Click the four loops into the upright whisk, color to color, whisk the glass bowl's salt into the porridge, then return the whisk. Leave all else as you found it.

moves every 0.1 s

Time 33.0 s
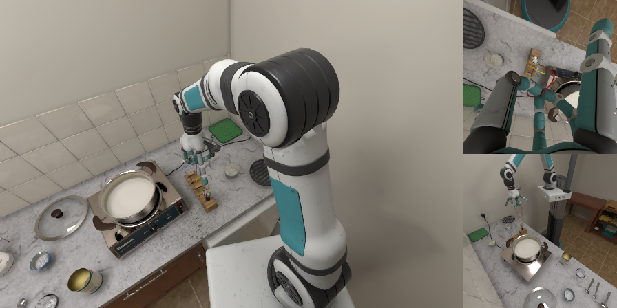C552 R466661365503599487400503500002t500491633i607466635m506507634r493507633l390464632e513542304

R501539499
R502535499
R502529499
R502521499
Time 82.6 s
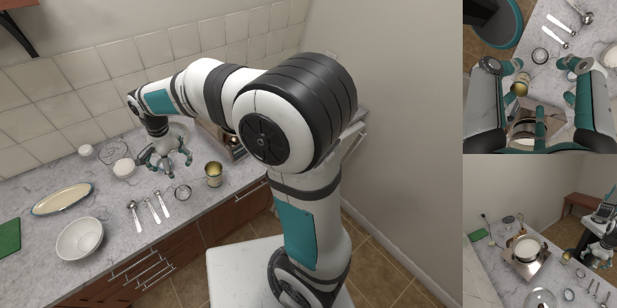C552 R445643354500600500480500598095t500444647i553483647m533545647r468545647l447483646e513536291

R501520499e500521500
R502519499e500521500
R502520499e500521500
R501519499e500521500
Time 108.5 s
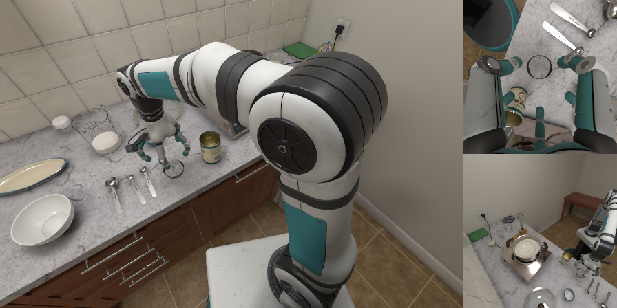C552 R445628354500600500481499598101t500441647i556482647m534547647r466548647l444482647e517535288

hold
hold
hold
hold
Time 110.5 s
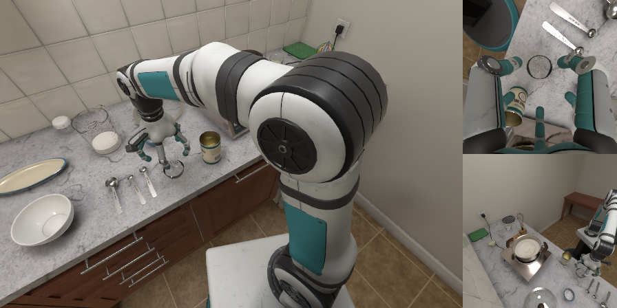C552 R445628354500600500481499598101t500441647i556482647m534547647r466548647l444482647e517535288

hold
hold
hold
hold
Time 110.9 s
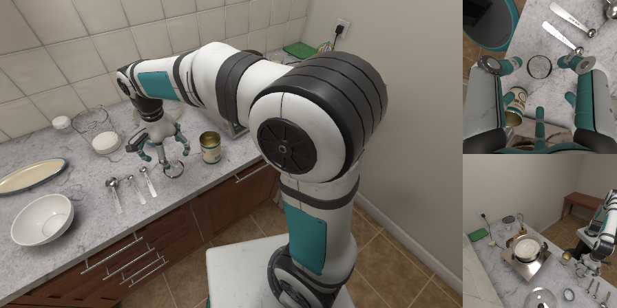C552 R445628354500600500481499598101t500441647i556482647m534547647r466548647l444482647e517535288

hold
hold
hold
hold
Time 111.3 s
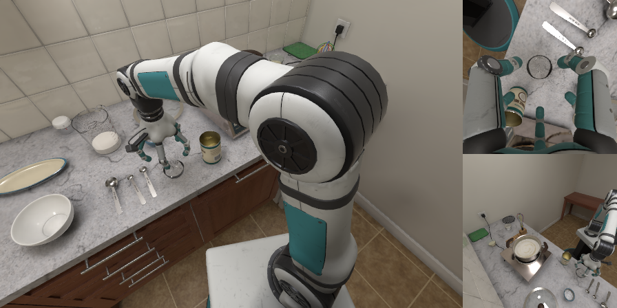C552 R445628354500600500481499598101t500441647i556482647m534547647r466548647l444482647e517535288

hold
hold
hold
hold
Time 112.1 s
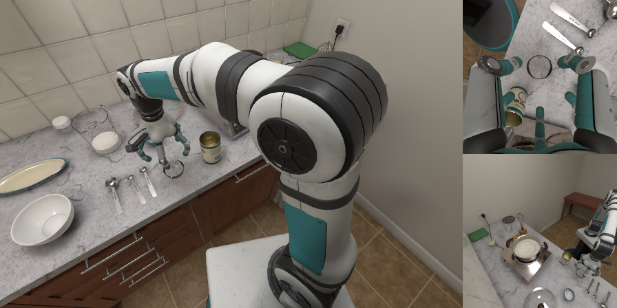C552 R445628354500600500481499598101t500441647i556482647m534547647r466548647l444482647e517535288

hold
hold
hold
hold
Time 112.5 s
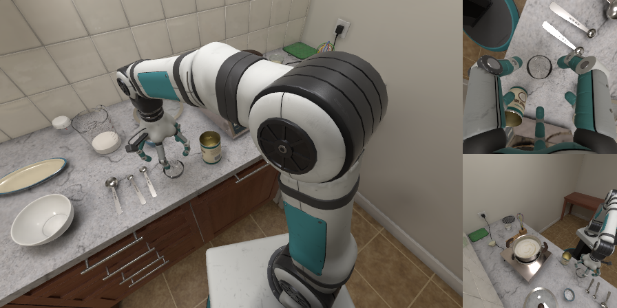C552 R445628354500600500481499598101t500441647i556482647m534547647r466548647l444482647e517535288

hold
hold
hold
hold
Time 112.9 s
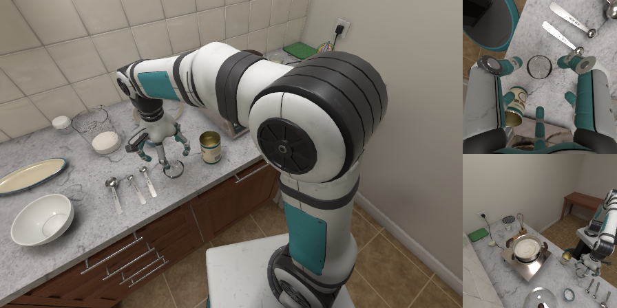C552 R445628354500600500481499598101t500441647i556482647m534547647r466548647l444482647e517535288

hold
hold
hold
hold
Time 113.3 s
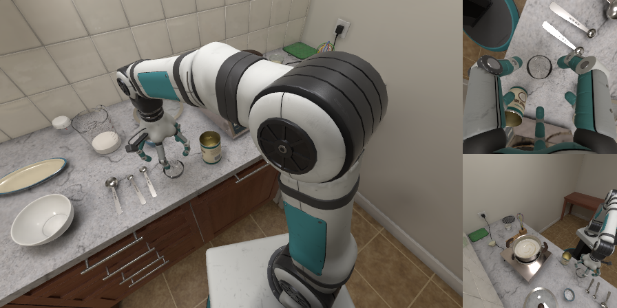C552 R445628354500600500481499598101t500441647i556482647m534547647r466548647l444482647e517535288

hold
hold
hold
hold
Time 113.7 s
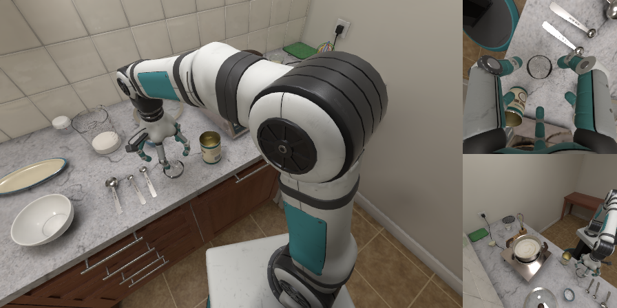C552 R445628354500600500481499598101t500441647i556482647m534547647r466548647l444482647e517535288

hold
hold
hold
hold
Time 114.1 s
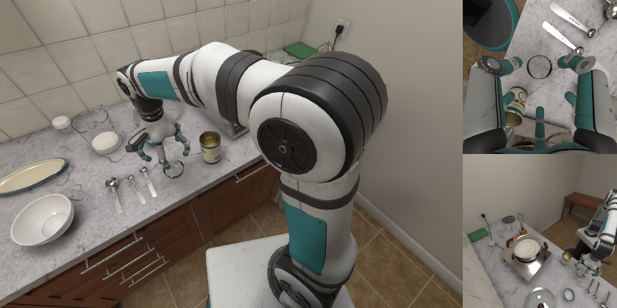C552 R445628354500600500481499598101t500441647i556482647m534547647r466548647l444482647e517535288

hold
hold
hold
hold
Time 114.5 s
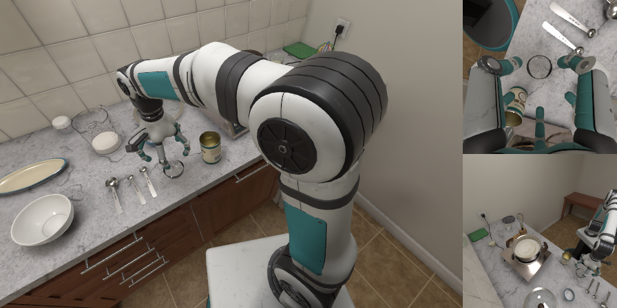C552 R445628354500600500481499598101t500441647i556482647m534547647r466548647l444482647e517535288

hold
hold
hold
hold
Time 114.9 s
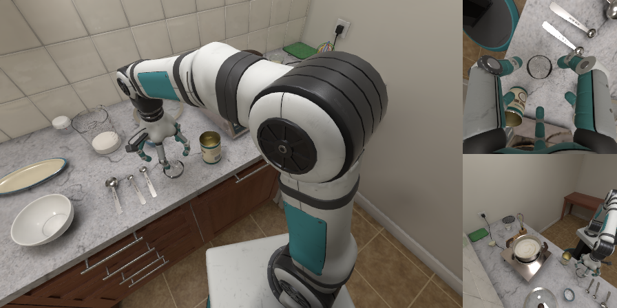C552 R445628354500600500481499598101t500441647i556482647m534547647r466548647l444482647e517535288

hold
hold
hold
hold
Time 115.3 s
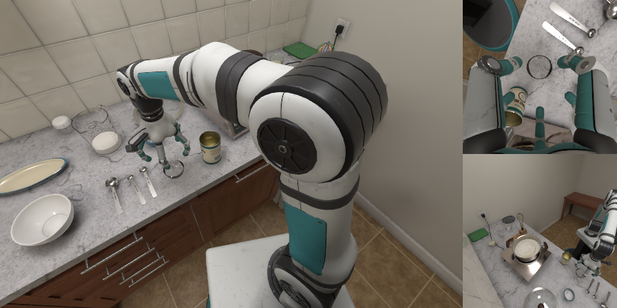C552 R445628354500600500481499598101t500441647i556482647m534547647r466548647l444482647e517535288

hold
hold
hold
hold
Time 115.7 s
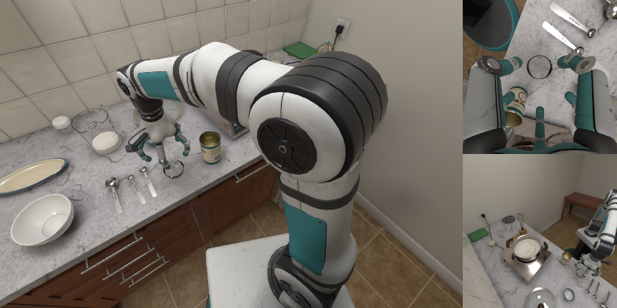C552 R445628354500600500481499598101t500441647i556482647m534547647r466548647l444482647e517535288

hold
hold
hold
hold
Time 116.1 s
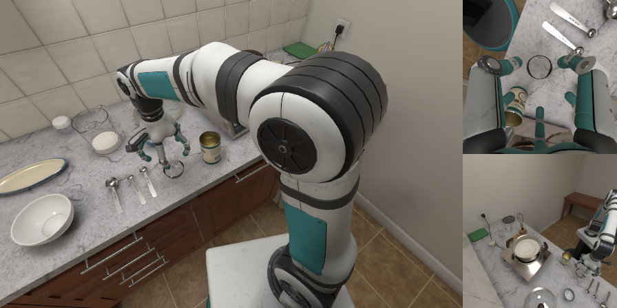C552 R445628354500600500481499598101t500441647i556482647m534547647r466548647l444482647e517535288

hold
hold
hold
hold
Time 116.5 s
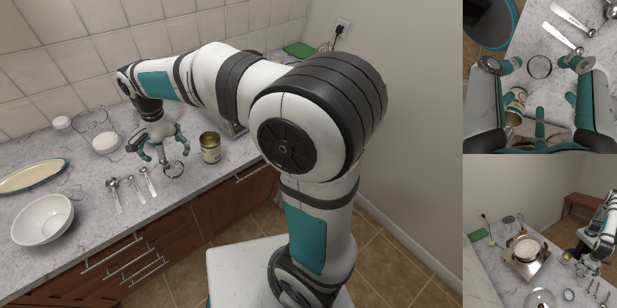C552 R445628354500600500481499598101t500441647i556482647m534547647r466548647l444482647e517535288

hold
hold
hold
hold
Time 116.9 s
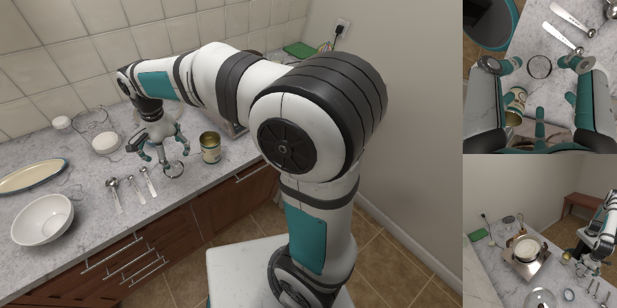C552 R445628354500600500481499598101t500441647i556482647m534547647r466548647l444482647e517535288

Rt500498500i503499500m501502500r499501500l496499501
Rt500490502i513496500m506508502r494507502l487496500
Rt500482502i534489497m512517502r488516502l466489497
Rt500477500i541487492m515521500r486519500l457486490
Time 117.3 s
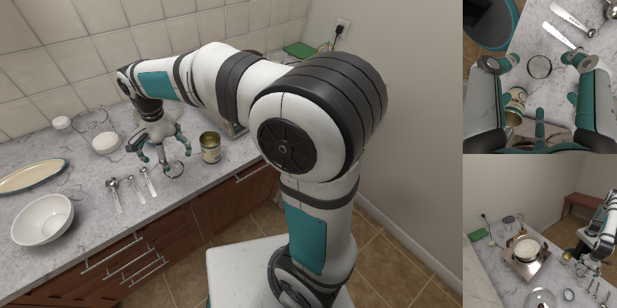C552 R445628354500600500481499598120t500432649i569477647m540555649r460555649l431478648e517535288

Rt500480499i542487483m513518498r487518498l461487486
Rt500487498i525492486l478493488
Rt500493498i515495489l488496491
Rt500497499l492497493
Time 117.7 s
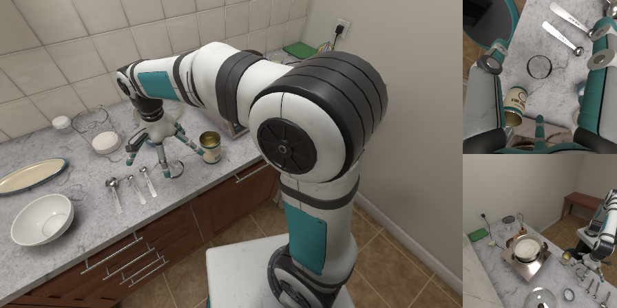C552 R445628354500600500481499598158t500411647i609465632m552572647r448572647l393465634e517535288

Rl494498495
R505496504501502501500t500508500m498497500r502498500
R512491511502507503500t500512500m496494500r504495500
R520485518504511505500t500512500m495492500r506492500
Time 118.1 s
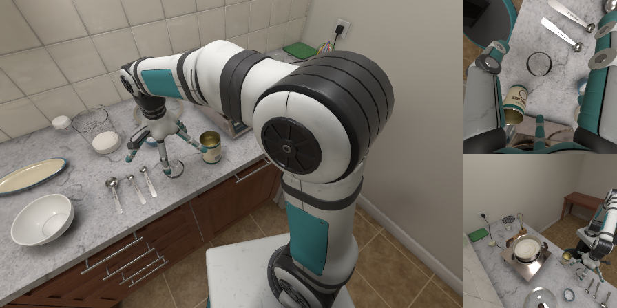C552 R447627356498600502485498599154t500417647i612464630m550570647r449570647l387463629e519535287

R526481524506514507500t500509499i501500499m494492499r506492499
R530479526508516508500t500506500m494492499r506492499
R532479526508516507500t500505500m494492500r506492500
R532479525508516507500t500504500m494492500r506491500
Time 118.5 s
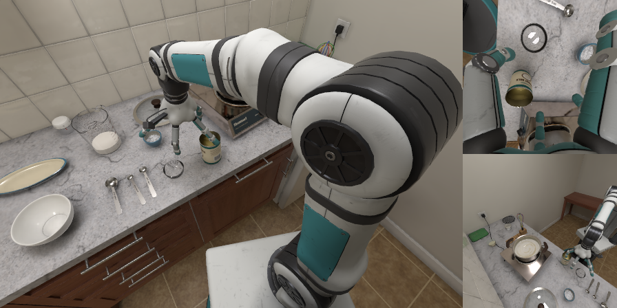C552 R459618368489598514509487599131t500427647i613464629m543559647r457560647l387463629e527532282

R533480524508516507500t500505500m493491500r507491500
R534481524508516507500t500506500m493491500r507491500
R534482524508516507500t500507500m493491500r507491500
R534483524508516507500t500508500m493491500r507490500
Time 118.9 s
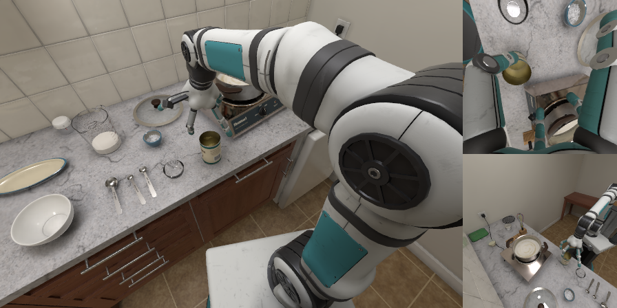C552 R472610379483594528534479592109t500434647i613464629m535549647r465549647l387463629e534531275

R535485523508516507500t500508500m493490500r507490500
R536487523509516507500t500508500m493490500r507490500
R537488522509516507500t500508500m493490500r507490500
R538490522509516507500t500508500m493490500r507490500
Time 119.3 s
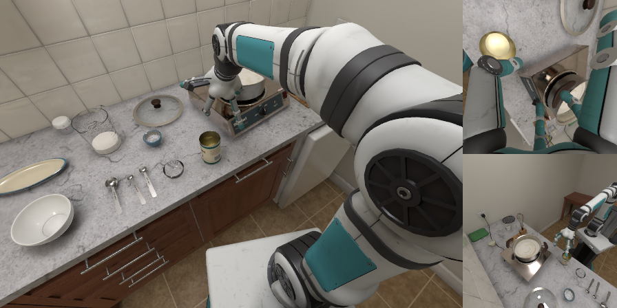C552 R488605390481588544557474578083t500444647i613464629m527538647r473538647l387463629e537531270

R539491522509516506500t500510500m497496500r503496500
R540493522509516506500t500511500m497496500r503496500
R541494522509516506500t500511500m498497500r502497500
R542496521510515507500m500499500r500499500
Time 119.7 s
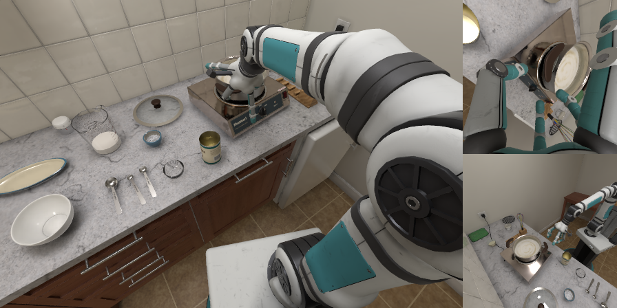C552 R502602399484581557575472560067t500455647i613464629m523532647r477532647l387463629e538531267

R543497520510515507500t500503499i499500501m497496499r503496499l501500501
R545499520510516506500t500501500i500499500m499499500r501499500l500501500
R546500520511516506500t500503500l500500499
R547501518511515506500t500504499i499500501m499498499r501498499l501500500
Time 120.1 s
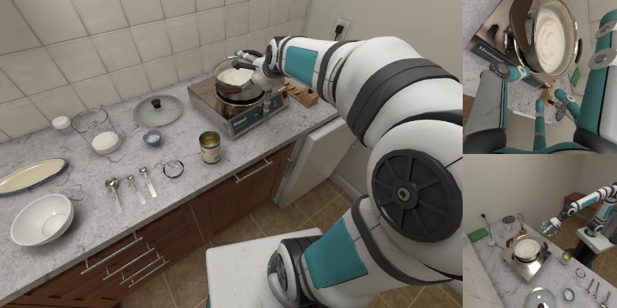C552 R524600410493568573590474534059t500460646i613463629m521530647r479530647l389464631e537531267

R549500516511515506500t500501500i500501500m501500500r499500500l498499498
R550502515511515505500m500499500r500499500l497499497
R551504516511514505500t500500501m501501501r499501501
R550508517511513505500l496499496
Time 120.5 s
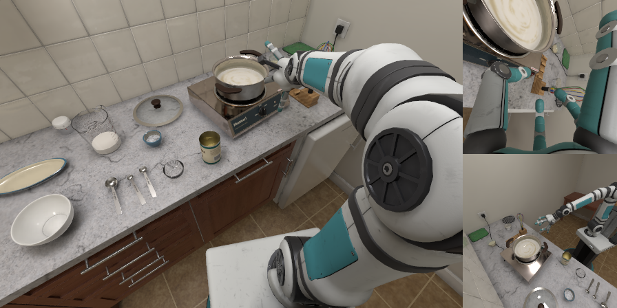C552 R545601418504556583597479509058t500462646i613464629m522529646r479529647l390464632e537531271

R548511517510513504500r500501500
R546516518509511503500t500501500
R545521521509510503500
R543525523509508503500
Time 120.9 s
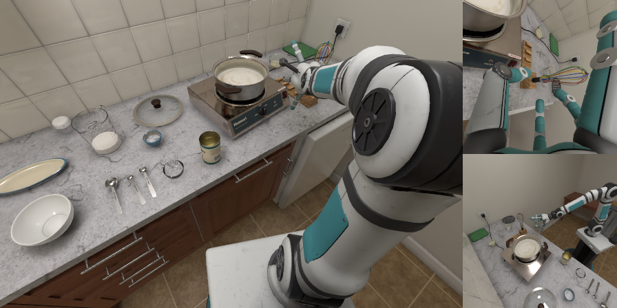C552 R563606425515545588598484492058t500463647i613464629m522530647r478530647l389464631e539532283

R541528524508507502500
R537529525506507502500
R532530525505506502500
R526528523504504501500
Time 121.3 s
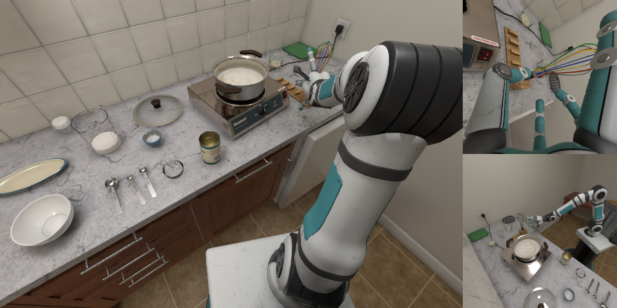C552 R581620437523536590597490479058t500463647i613464629m522530647r479530647l389464631e545537301

R516524520503502500500
R507516514
R502507506
hold
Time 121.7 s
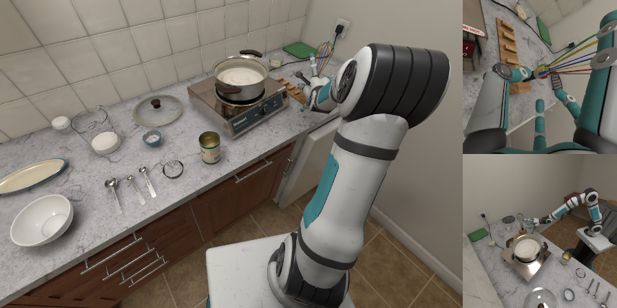C552 R586627444525534591597491477058t500463647i613464629m522530647r479530647l389464631e549542310

hold
hold
hold
hold
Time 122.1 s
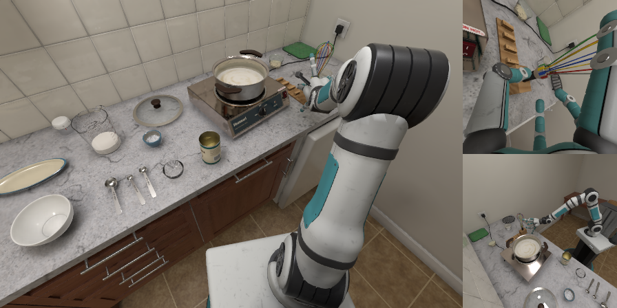C552 R586627444525534591597490477058t500463647i613464629m522530647r479530647l389464631e549542311

hold
hold
hold
hold
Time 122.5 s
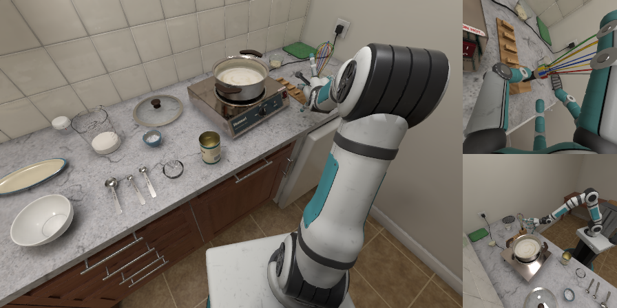C552 R586627444525534591597490477058t500463647i613464629m522530647r479530647l389464631e549542311

hold
hold
hold
hold
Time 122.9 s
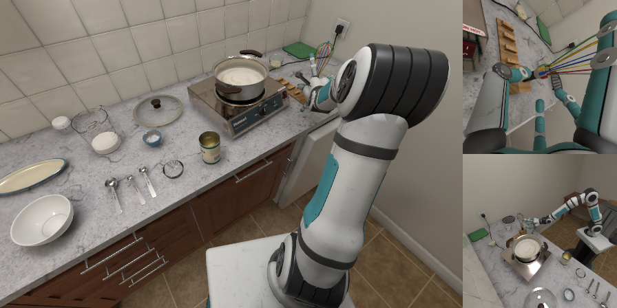C552 R586627444525534591597490477058t500463647i613464629m522530647r479530647l389464631e549542311

hold
hold
hold
hold
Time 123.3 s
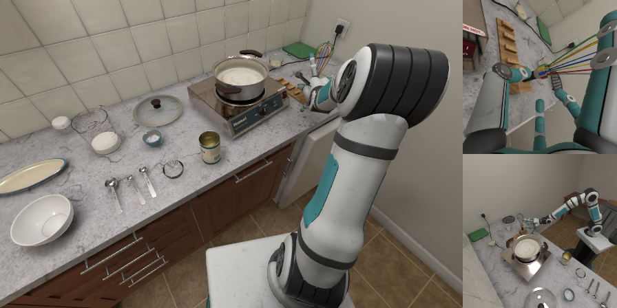C552 R586627444525534591597490477058t500463647i613464629m522530647r479530647l389464631e549542311

hold
hold
R502501508
R504504516500501500500t500502500m498498500r501499500l498499498
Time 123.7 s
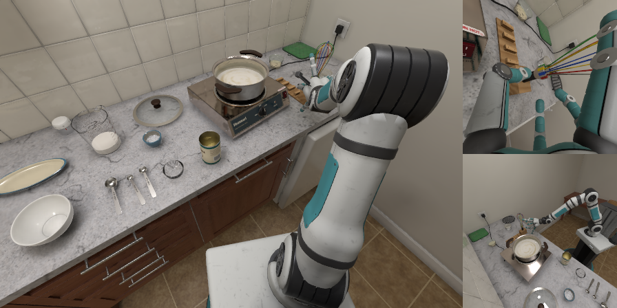C552 R586627444525534591597490477058t500463647i613464629m522530647r479530647l389464631e549543312

R505505520t500503499i499500501m498497499r501498499
R506504519t500511496i496501503m494492496r505492497l501500500
R505502516t500501500i500499500m499499500r500499500l498499498
R505500513500500500500t500506498i498500502m496495498r503496498l499500499
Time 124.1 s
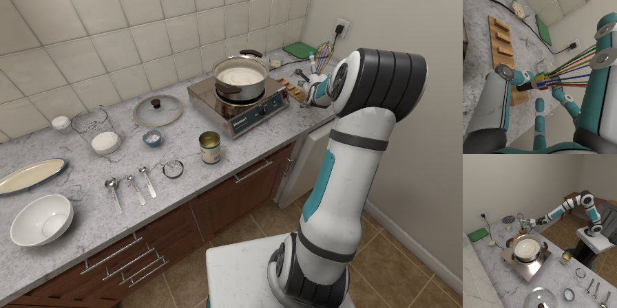C552 R588630454526534590597490476045t500470644i611464631m518525645r481525645l391464633e551547318

R504498512t500496502i502499498m502503502r499502502l496499496
R503499511
R502499506l496499496
R501499501i501500499l498499498
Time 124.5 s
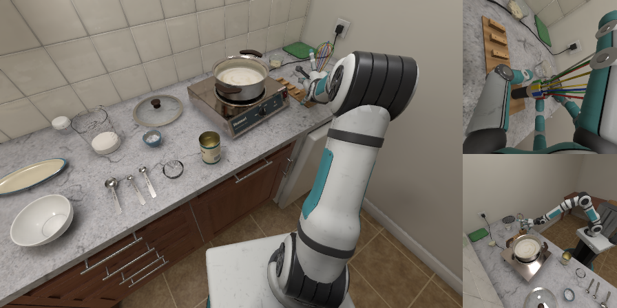C552 R589630458526534590597490476050t500467646i612463629m519527646r480527647l390464632e551550321

hold
Rt500501500m499498500r501498500l497499497
Rt500505500m497496500r503495500l497499497
hold
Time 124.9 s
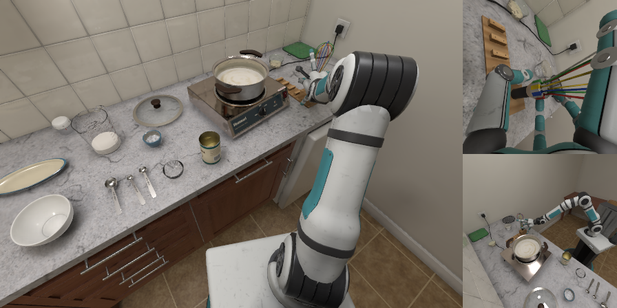C552 R590630459526534590597490476050t500467646i613463629m520527647r481527647l390464632e551550321

Rt500505500m497496500r504495500
Rt500505500m497496500r504495500
Rt500504500m497496500r504495500
Rt500504500m497496500r504495499
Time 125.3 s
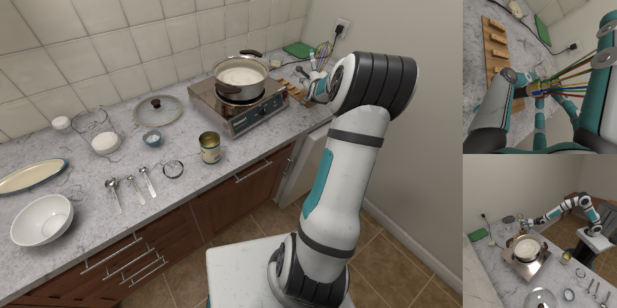C552 R590630459526534590597490476036t500474646i613463629m516522647r485521647l390464631e551550321

Rm499499499r501499499
Rt500511495i498501502m493491495r507490494l499500499
Rt500522487i496501504m487483489r513482488l502501502
Rt500525484i494502505m485480487r516479485l505502504
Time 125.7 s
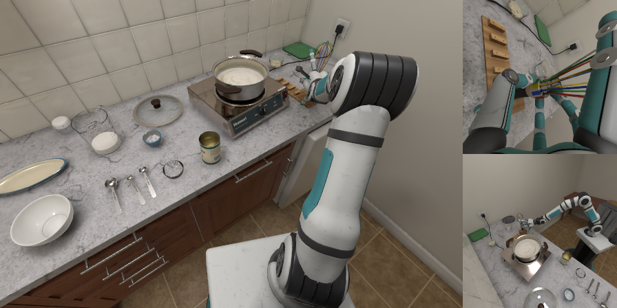C552 R590630459526534590597490476032t500477646i611464630m515519646r485520647l390464632e551550321

Rt500519488i494502505m488486490r514482488l507502505
Rt500518490i494502505l507502505
Ri494502505r514481488l506502504
Ri494502504l506502504
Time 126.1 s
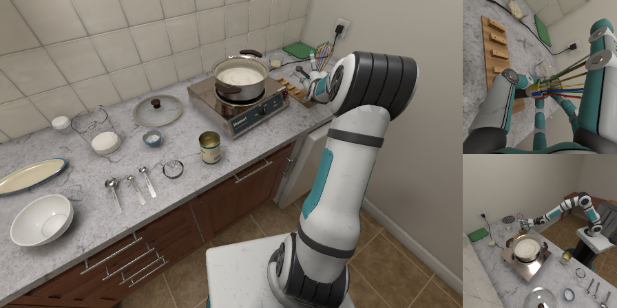C552 R590630459526534590597490476031t500478645i605466636m514519646r485520647l398467638e551550321

Ri494502504l506502504
Rt500519489i494502504m487486490r515480487l507502504
Rt500522486i494502504m486484488r517478484l507502504
Rt500525484i494503504m484482486r518476482
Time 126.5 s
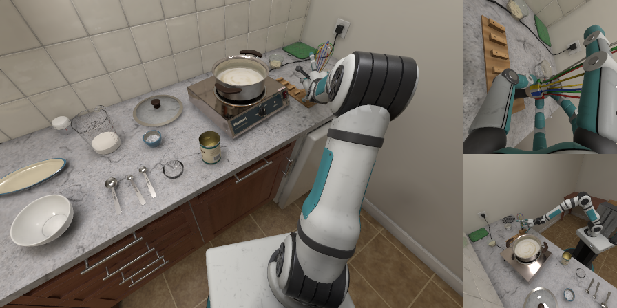C552 R590630459526534590597490476031t500478645i599467640m514519646r485520647l406469643e551550321

R500495499t500526483i494503504m483481485r519475481l504502502
R500487499i493503504l503501501
R500479499
R499475499
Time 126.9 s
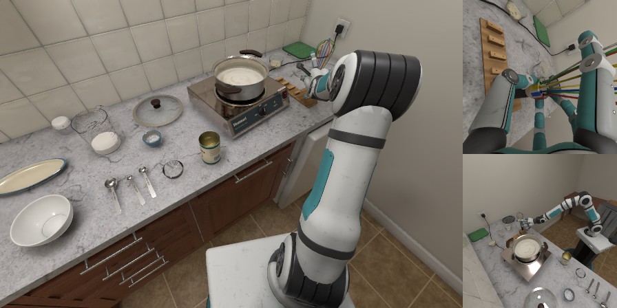C552 R590626458526535590597490476030t500478645i592469644m513519645r485520647l410471645e551548319

R499474499
R499475499
R500476499
R500479499
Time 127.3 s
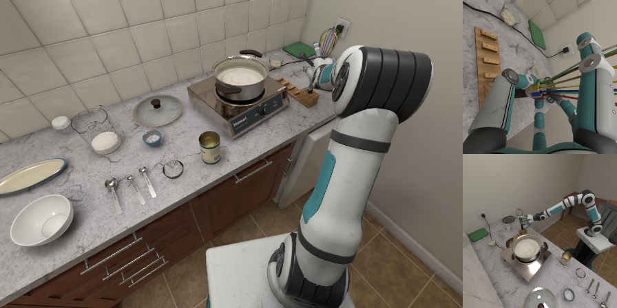C552 R590615459526534590597490476030t500478645i591470644m513519645r484519647l410471645e550545315

R500484499
R500492499
Ri498501501m484482486r521476480l501500500
hold
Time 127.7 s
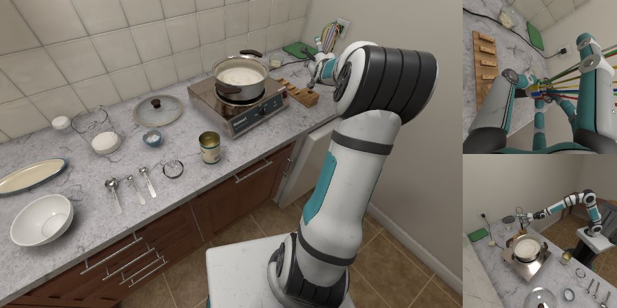C552 R589612459526535590597490476030t500478645i591470645m513519645r484519647l411471645e549544314

hold
hold
hold
hold
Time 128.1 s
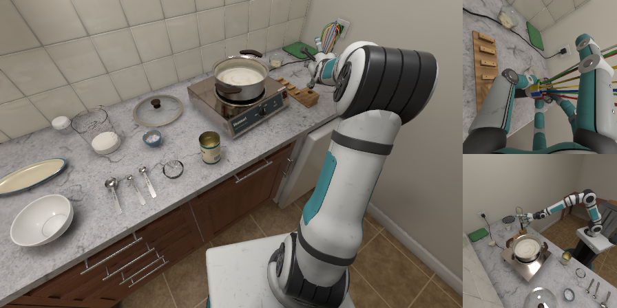C552 R590612459526534590597490476030t500478645i590471645m513519645r484520647l411471645e549544314

hold
hold
hold
Rt499525484r522476480
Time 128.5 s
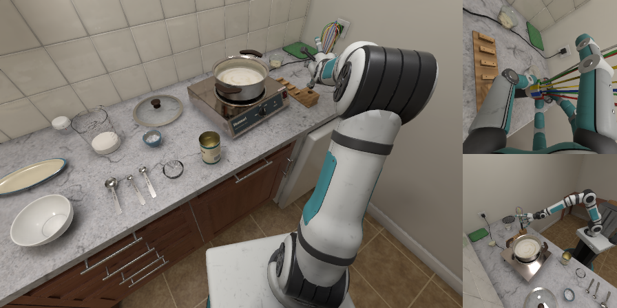C552 R590612459526534590597490476030t500478645i590471645m513519645r484520647l411471645e549544314

hold
hold
hold
hold
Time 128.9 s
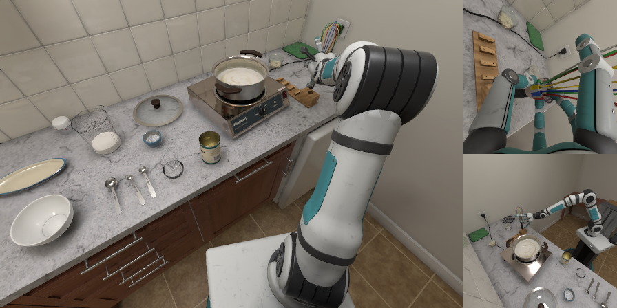C552 R590612459526534590597490476030t500478645i590471645m513519645r484520647l411471645e549544314

hold
hold
hold
hold
